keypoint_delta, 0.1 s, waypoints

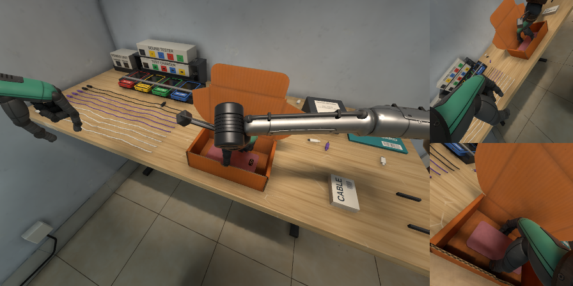R 50 372 317, -1 100 0, 39 0 92, 65, tips 15 5 125, 24 85 125, 6 85 125, -10 42 56, -22 42 51. L -329 238 274, 1 100 0, -74 1 -67, 18, tips 15 -24 124, 15 -71 126, 6 -43 74, -10 -41 66, -22 -39 60. Base. Head 0 31. Camera 1197, 0 71 71, 100 0 0

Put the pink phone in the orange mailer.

R499506500507500513497501485t500515500i499492500m500494499r500500500l500500500 L499499500498501496505501502t500500500i500500500m500500500r500500500l500500500 B500501500 E501502
